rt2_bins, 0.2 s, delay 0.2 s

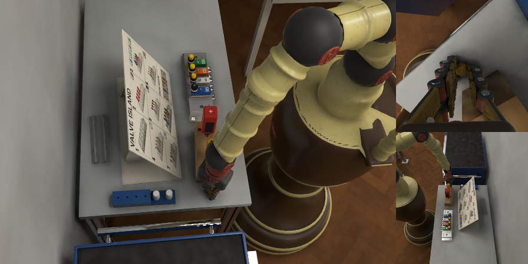R 444 189 21, 0 0 -100, 79 -62 0, 15. Base. Camera 616 617 1280, -11 -45 -89, -99 10 7

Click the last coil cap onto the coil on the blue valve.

0 129 127 150 128 128 129 241 128 128 128
